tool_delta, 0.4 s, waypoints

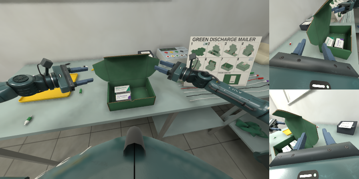R 136 272 449, -80 0 60, 60 -2 80, 56. L -228 276 368, 73 25 63, 50 44 -75, 56. Base. Head 0 46. Camera 441, 0 72 70, 100 0 0

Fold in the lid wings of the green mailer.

R500500500 L508491523527517457500
